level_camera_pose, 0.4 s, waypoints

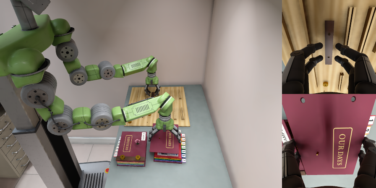R 71 838 753, -1 100 -1, 99 1 -13, 126, tips 18 -81 142, 18 82 142, -18 82 142, -18 -81 142. L 26 850 1211, 0 100 0, 99 0 -11, 29, tips 18 23 147, 18 -23 147, -18 -23 147, -18 23 147. Base. Camera 904, -4 57 82, 100 7 0
R518709438499600499599501487126t500500500i500500500m500500500r500500500 L506713553500600500599500489029t500500500i500500500m500500500r500500500 B500500500

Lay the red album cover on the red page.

R522711436499600499599500487126t500515506i500480507m500480507r500522507 L506716553500600500599500489029
